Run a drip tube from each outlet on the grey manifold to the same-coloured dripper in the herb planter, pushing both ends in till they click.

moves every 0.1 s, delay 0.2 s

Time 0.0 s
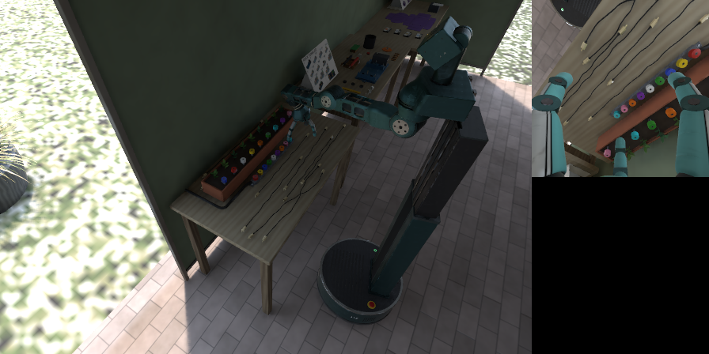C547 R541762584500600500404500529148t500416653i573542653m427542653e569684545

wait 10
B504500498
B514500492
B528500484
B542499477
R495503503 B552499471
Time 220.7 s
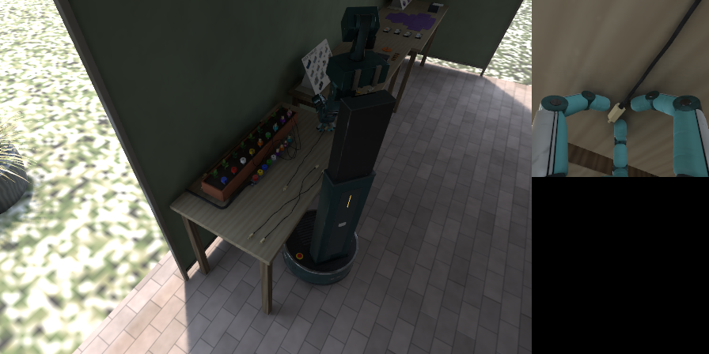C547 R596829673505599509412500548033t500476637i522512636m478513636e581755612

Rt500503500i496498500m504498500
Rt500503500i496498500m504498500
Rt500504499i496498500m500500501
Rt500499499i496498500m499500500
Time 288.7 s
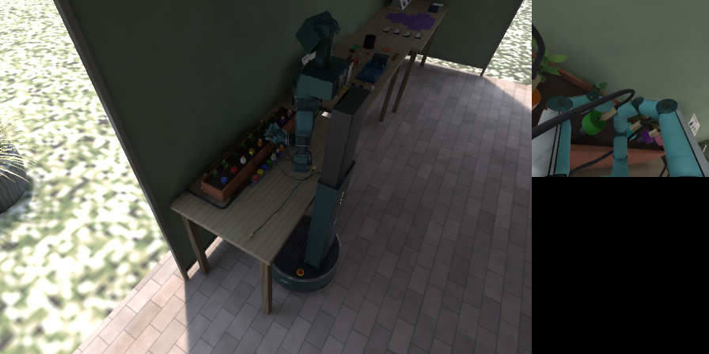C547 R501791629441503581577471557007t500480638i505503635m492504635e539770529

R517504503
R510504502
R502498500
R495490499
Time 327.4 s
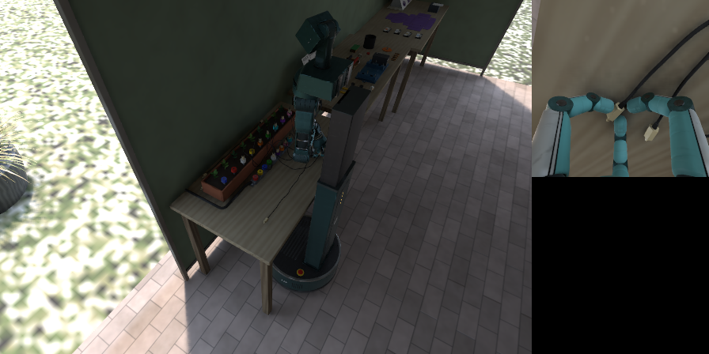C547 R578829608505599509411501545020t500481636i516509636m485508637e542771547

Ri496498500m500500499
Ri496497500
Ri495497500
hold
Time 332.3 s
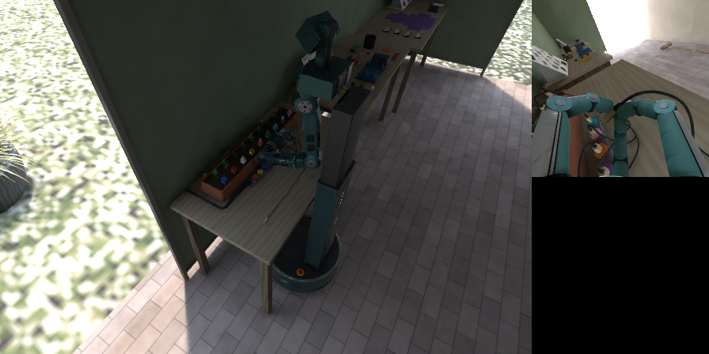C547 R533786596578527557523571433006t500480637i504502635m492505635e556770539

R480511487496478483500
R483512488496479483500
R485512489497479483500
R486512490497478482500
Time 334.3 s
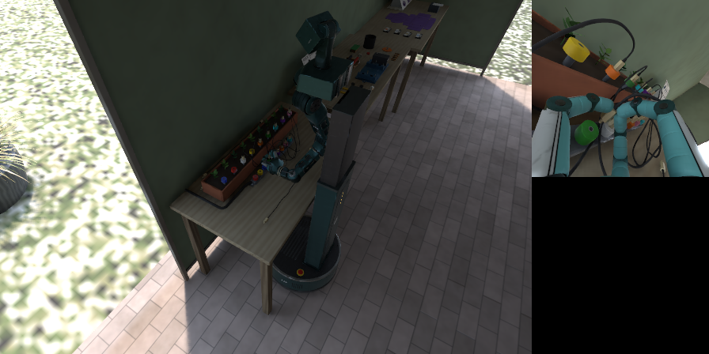C547 R501805587472500596593474527005t500480637i504502635m492505635e575760567

hold
R500500500
hold
hold
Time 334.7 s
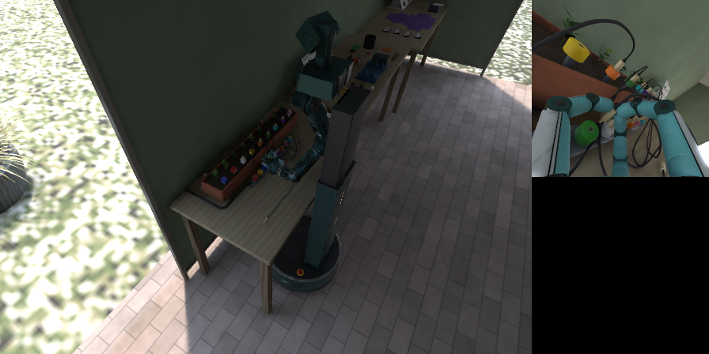C547 R501805587472500596593474527006t500480637i504502636m492505635e575760567

hold
hold
hold
hold
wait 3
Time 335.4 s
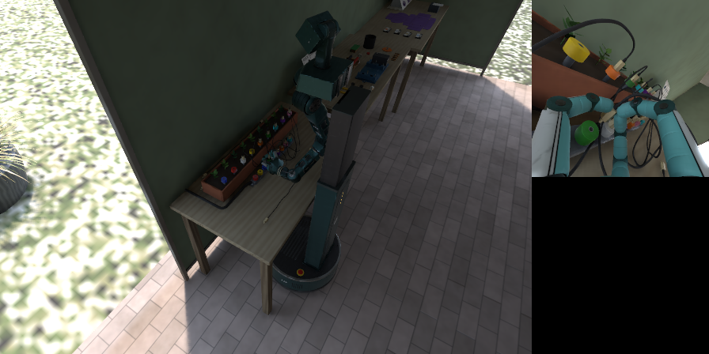C547 R500805587472500596593474527006t500480637i504502636m492505635e575760567

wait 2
R500506499
R500512498501500501500
R500512499
R500509500
R501507500
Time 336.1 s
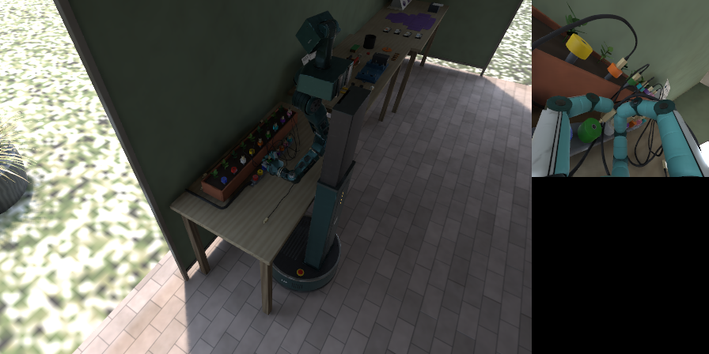C547 R501808587472499596593474526006t500480637i504502636m492505635e573761567

R501507500
R500507500
R500509500t500522485i481489479m519489481
R500512500t500524483i479488476m521488478
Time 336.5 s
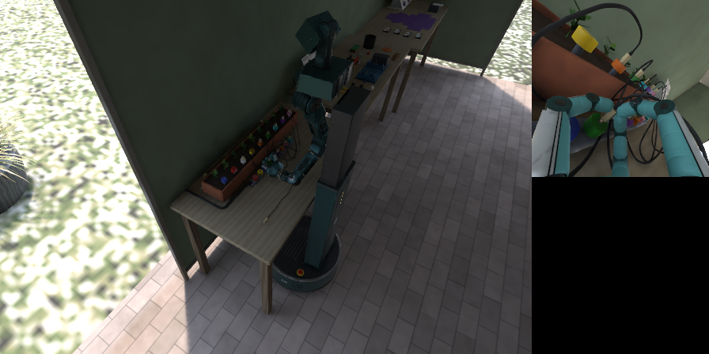C547 R501811586472498596593475526006t500480637i504502636m492505635e570762566

R500513501t500526481i477487472m523487475
R499513501t500527480i476486470m524486473
R499510501
R499510501498500498500
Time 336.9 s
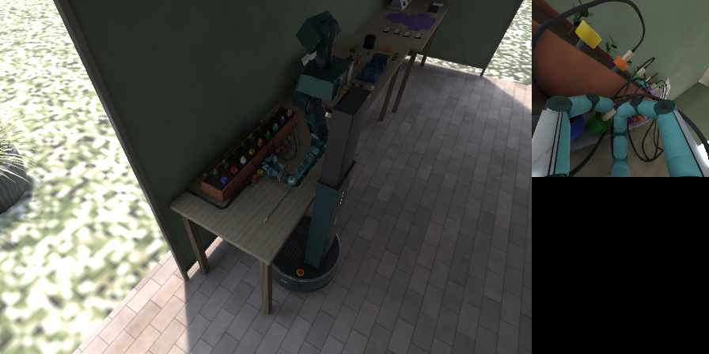C547 R501813586472498596593475526006t500480637i504502636m492504636e569763565

hold
hold
R499506500
R499502500t500525481i476486470
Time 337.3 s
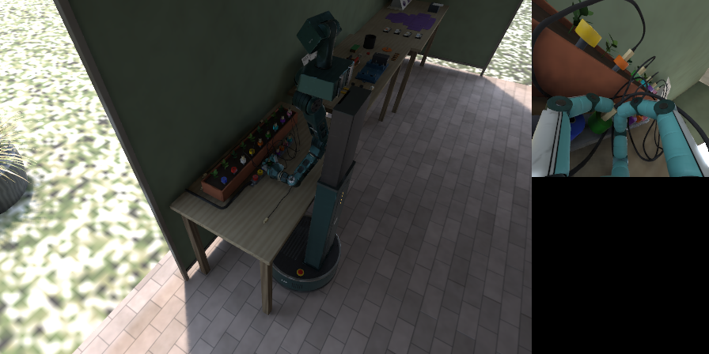C547 R501813586473498596593476526006t500480638i504502636m492504636e569763564

R499501500t500522485i482490479m518490481
Rt500512494i498499493m505497494
Rt500503498i510506499m494503500
Rt500503499i512507500m492505501
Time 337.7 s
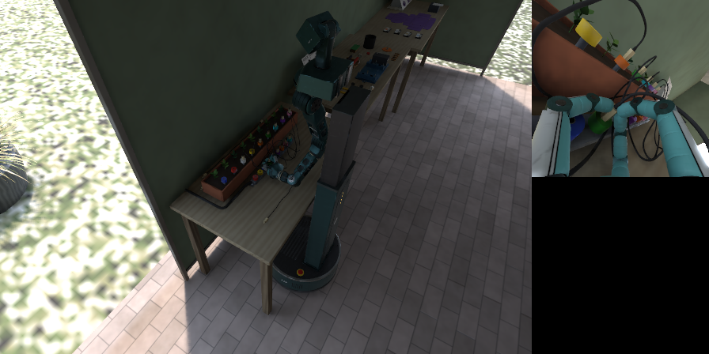C547 R501813586473499596593475526006t500480638i504502636m492504636e569763565

Ri512507501m492505501
R501501500t500503499i508505501m495503501
Rt500503498i502501500m499501500
Rt500500498i502501500m498501500
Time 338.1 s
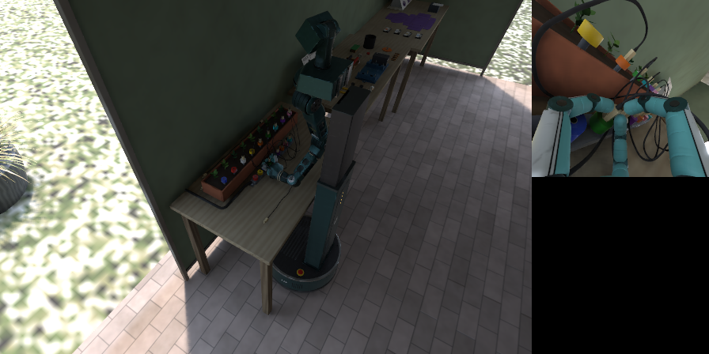C547 R500813586472500596593475527018t500481638i514508636m486508636e569763565

R502499499t500497498i503502500m497502500
R502498497t500497498i502501500
Rt500498498
hold
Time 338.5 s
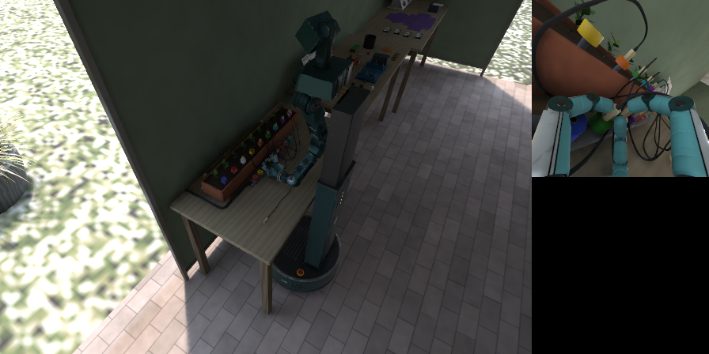C547 R501813586473500596593475526024t500480637i518510636m483510636e568763566

Rt500500501
hold
R500499499t500498501i503502501m498501500
R501497495
R503495490t500497500i504502501m498501500
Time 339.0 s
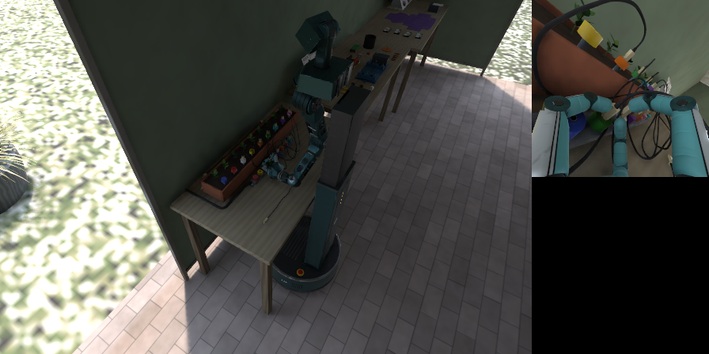C547 R501813585473499596593474526027t500478636i519511636m481511637e567763568

R504492485t500496500i505503500m496502500
R505490482t500498500i504502500m498501500
R506489479t500494500i508504500m494503500
R506489477t500498500i504502500m498501500
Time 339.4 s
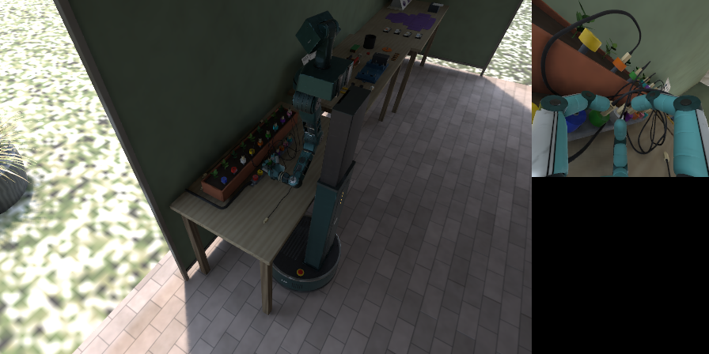C547 R502810581472500596593474527036t500474636i523513637m478513637e559763574

R504490473496501499500t500494502i506503502m493504502
R502491470491501498500t500498500i499500500m498501500
R500491468488500497500t500495503i503502504m495503504
R499491467488500496500t500496503i502501503
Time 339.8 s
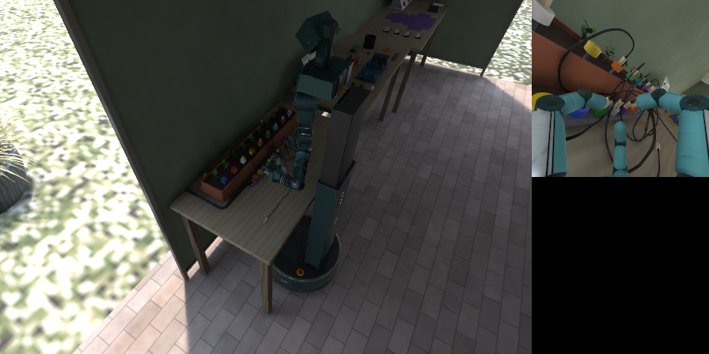C547 R504806570472504596593474528047t500469637i529517638m473515637e548764575

R498491466488500496500
R498491467488500496500t500498502
R499493470489500497500
R499494475491500498500
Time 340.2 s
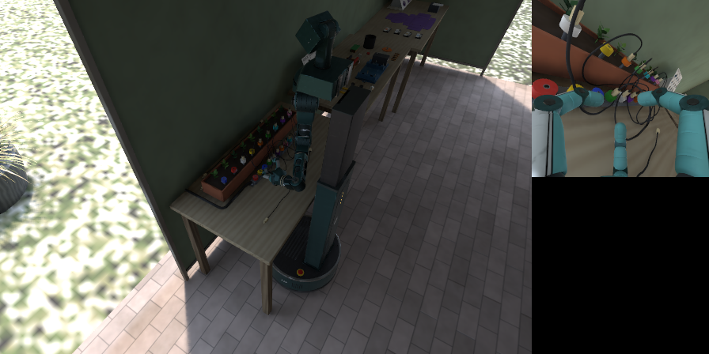C547 R503803556473523594591475532054t500465640i531518641m470517641e546766571

R500496485495500499500
hold
hold
hold
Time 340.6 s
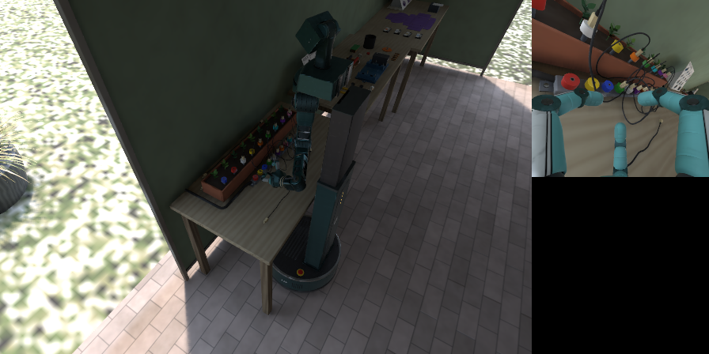C547 R503801548474533591591476535055t500464641i531518641m470518641e545767566

hold
R498496507500506504500i500500501m499501501
R497491514500512508500
R497487521500517512500t500499501
R498484526500520515500
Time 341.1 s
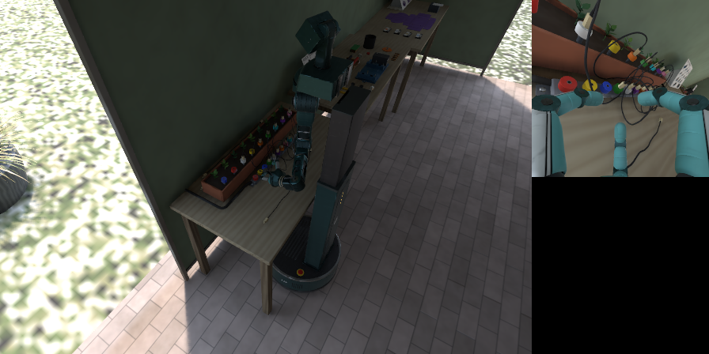C547 R503800550478532592593479530055t500464641i531518641m469518641e545767566

R501483528500522517500
R504484528501523518500
R506484527501523517500
R508484527502522517500
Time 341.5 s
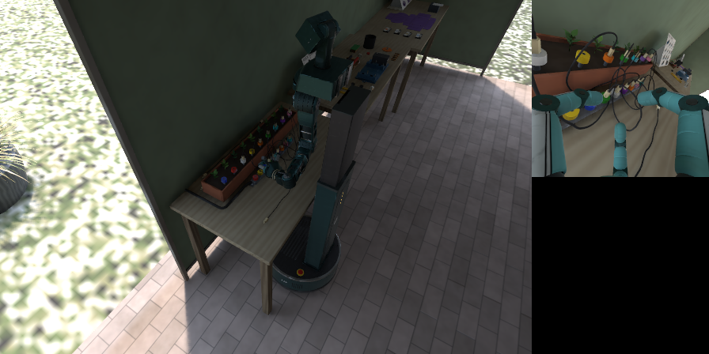C547 R504793561499530595600501500056t500463642i531518642m469518642e551767564

R510485526502522517500
R512487526502522517500
R514488525503522517500
R516488524503522517500
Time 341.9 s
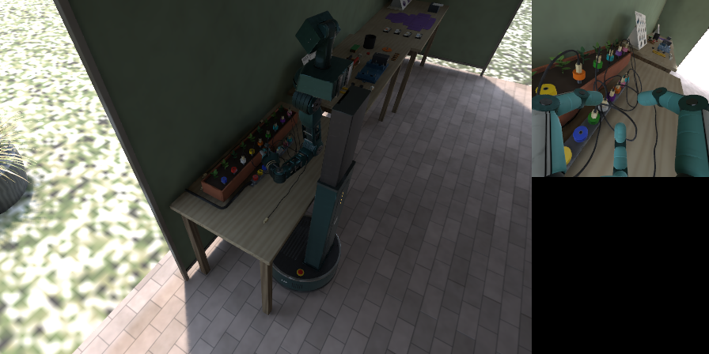C547 R508787572524531592591525468056t500463642i531518642m469518642e557768559

R517490522503522518500
R518492521503522518500
R518494520503522517500
R519495520502522517500
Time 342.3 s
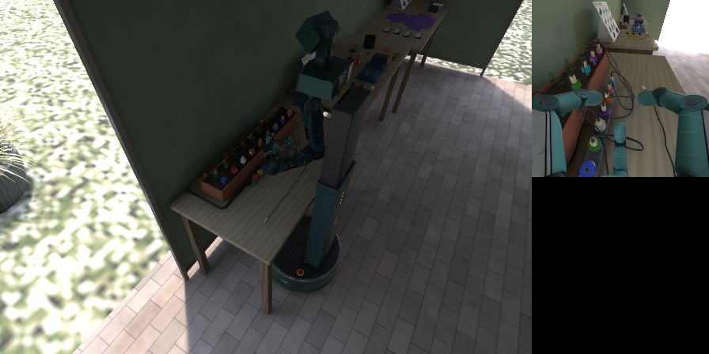C547 R516782581544537582567548443056t500463642i531518642m469518642e562768553

R519498519502522517500
R519500518502522517500
R519503517502522517500
R519506516501521518500
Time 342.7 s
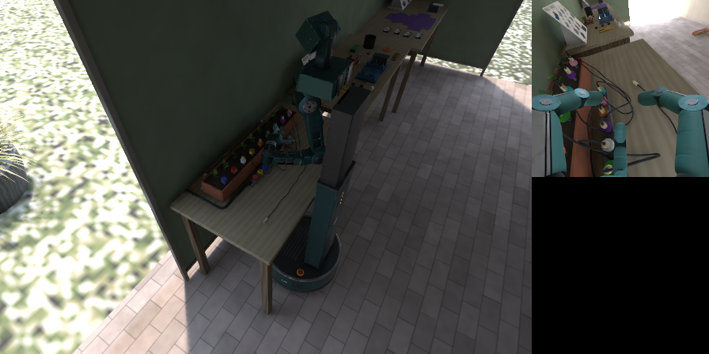C547 R524781589558548566531562428056t500463642i531518642m469518642e562768545

R518509516501521518500
R517510515501521518500
R516512515501522518500
R515514515500521518500t500502497i499499497m501499497
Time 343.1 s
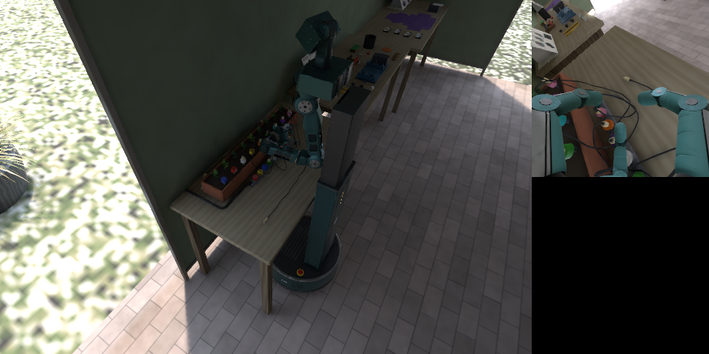C547 R532784596562562548491566426056t500463642i531518642m469518642e559769538

R514516515501521518500t500503498i497498499m503498499
R514517515501521518500t500507496i492495497m508495497
R514517516501522519500t500502497i498499497m502499497
R515517516501521519500t500504499i494496497m506496497
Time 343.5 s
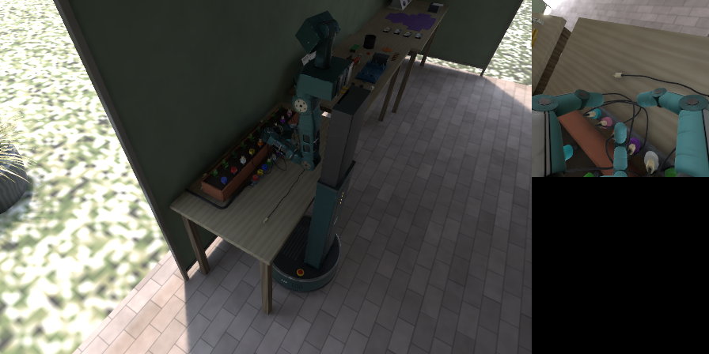C547 R539791601555578530451559436052t500466640i529517640m471517640e552770535

R516517516501521518500t500497501i502501498m498501498
R517517517502522517500t500502499i499499499m501499499
R519516517502522517500t500502498
R520516517502522517500t500504498i497498500m503498500
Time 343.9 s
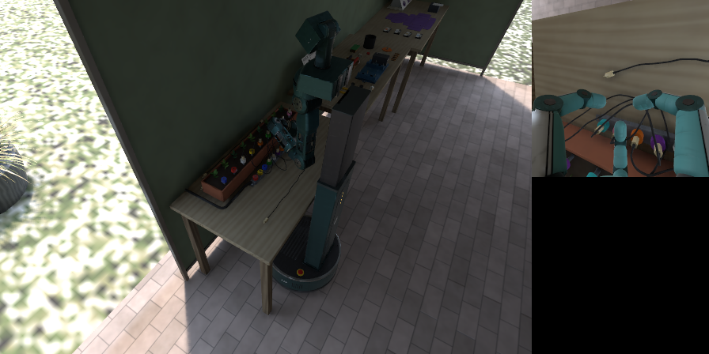C547 R545799608539591516420542457044t500468639i525515637m475515637e544771537

R522516516503522517500t500504499
R525516516503523516500t500505498i496497497m505497497
R527515514503522515500t500502500i498499500m502499500
R526515511503520514500t500503499i495497498m505497498
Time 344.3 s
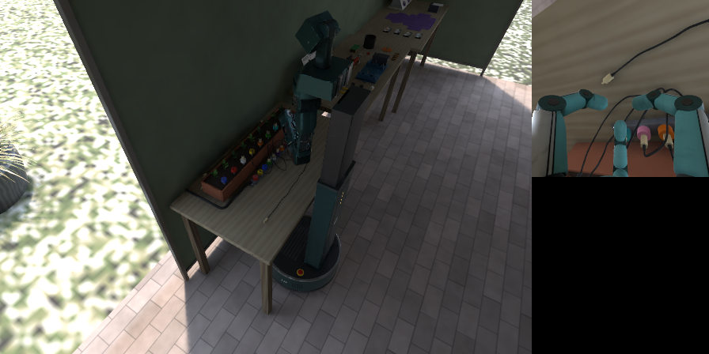C547 R553806614519598510403520488038t500472637i523513637m477513637e540771544

R521516507502515510500t500507496i489493494m511494494
R515515504501510507500t500501500i499499500m501499500
R507510502501505503500i504502502m496502502
R502503501501502501500t500496503i507504504
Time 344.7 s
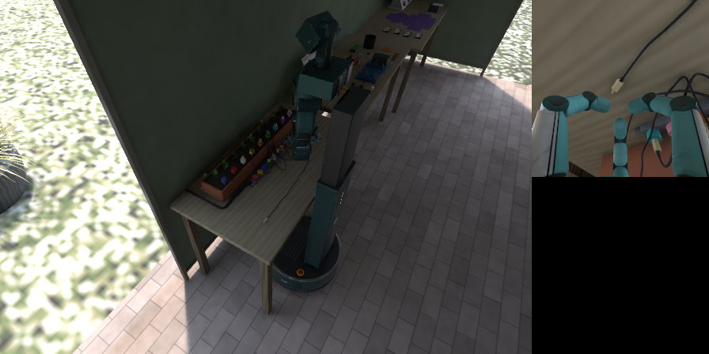C547 R563813619504599510401502514022t500478634i515509633m485509633e541771551

hold
hold
R500514497500499499500
R501527494500498500500
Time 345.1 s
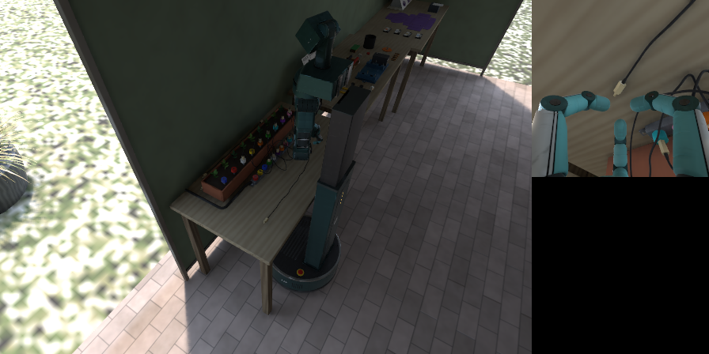C547 R564814619502599511401500517033t500475636i521512636m479512636e541770551

R501530494
R500525497
R500518498
R500513499
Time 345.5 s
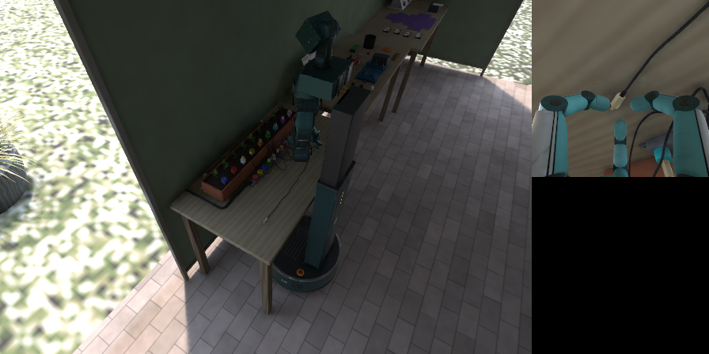C547 R564824617501599510401500515033t500475637i521512636m479512636e541771548

R500508500
R500505500
hold
hold
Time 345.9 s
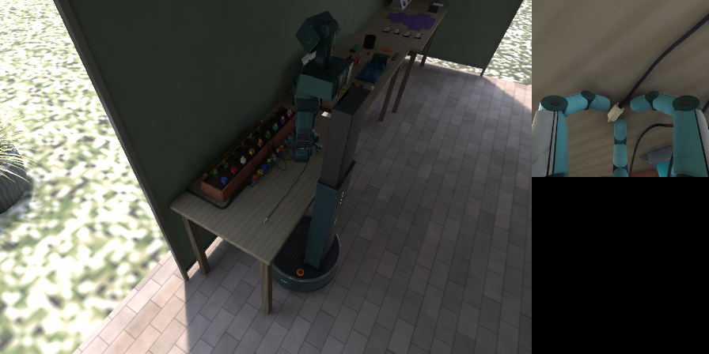C547 R564829617502599510401500515033t500475637i521512636m479512636e541771548

Rt500504500i498499500m502499500
Rt500506500i496498500m504498500
hold
Rt500504500i496498500m504498500
Rt500503500i496498500m504498500
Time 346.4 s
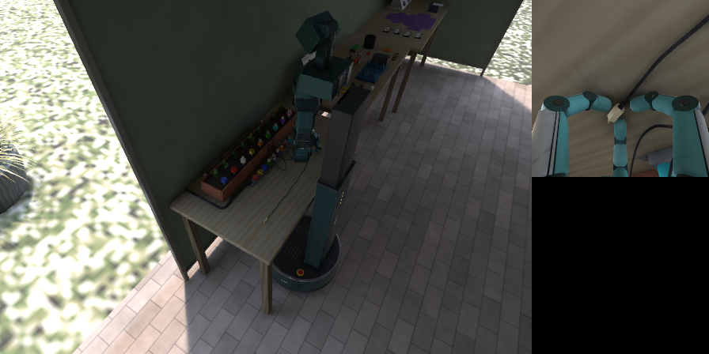C547 R564829617502599511401500515029t500478637i520512636m480512636e541771548

Rt500503500i496498500m504498500
Rt500504500i496498500m504498500
Rt500499500i496498500m504497500
Rt500503498i495497497m505497497
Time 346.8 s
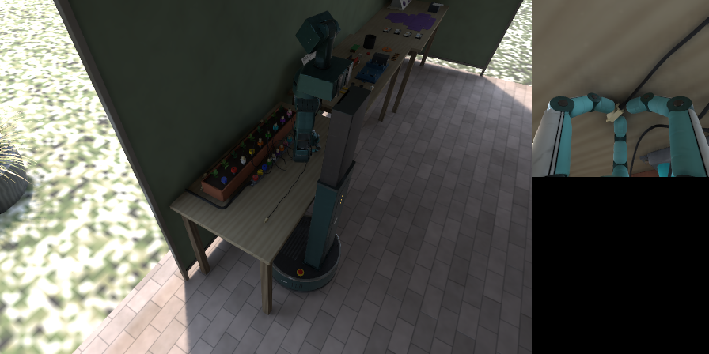C547 R564829617502599511401500515020t500482637i516509636m484509636e541771548

Rt500504497m506497496
hold
R500498500
R500495500t500505497i497498498
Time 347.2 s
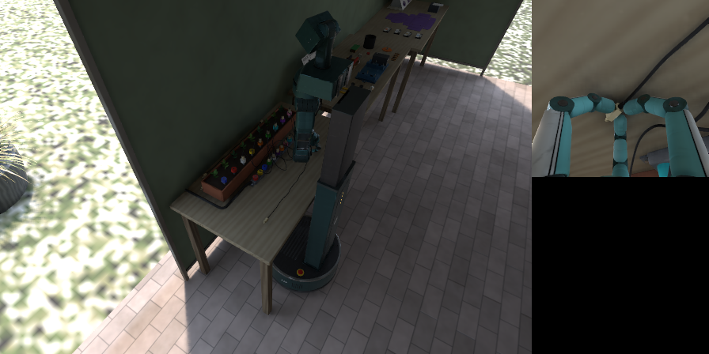C547 R564829617502599511401500515015t500482637i512507635m487508636e541771548

R500489500t500506497m505497496
R500484500i496498498m506496496
R500480500t500507496i495497497m507496495
R500479500
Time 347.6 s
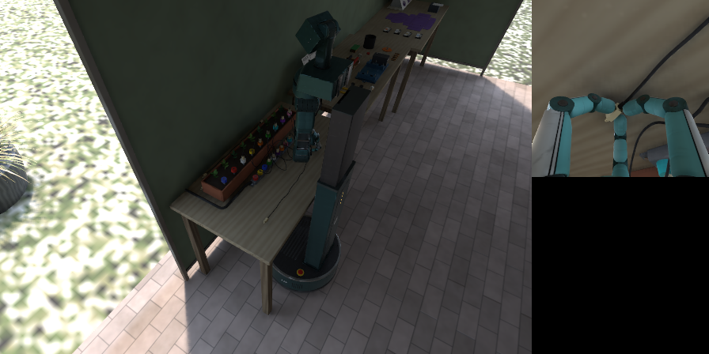C547 R564827617502599511401500515014t500482637i511507635m487508636e541771548

R500486500t500508496i494497496m507496495
Rt500509495m508495494
Ri493496495
R500500500
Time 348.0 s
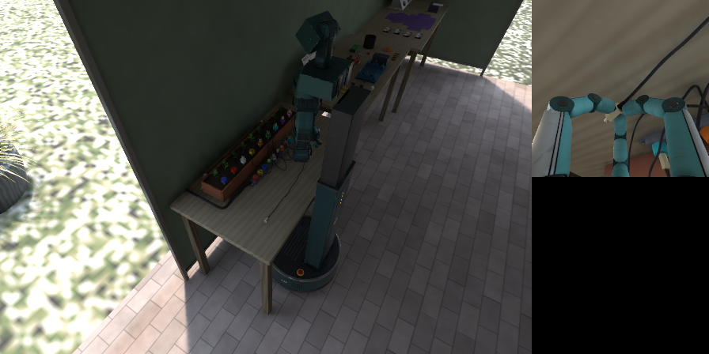C547 R564819617502599511401500515013t500482637i511506635m488507636e541771548

Rt500510494i493496494m509495493
hold
Rt500512493i492495493m509494493
Rt500512492m510494492
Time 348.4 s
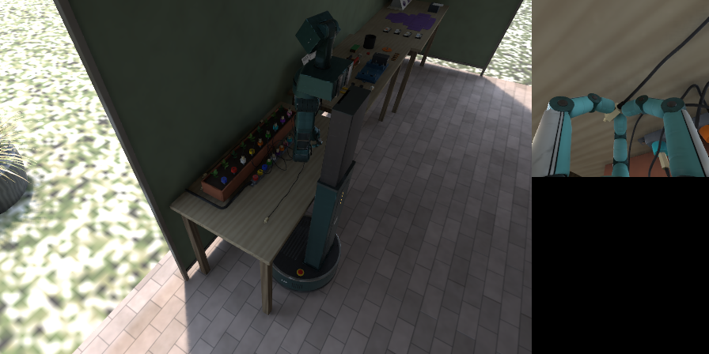C547 R564819617502599511401500515012t500482637i510506635m488507636e541771548

Rt500513492i491494492m510494492
hold
Rt500514491i491494492m510493491
hold
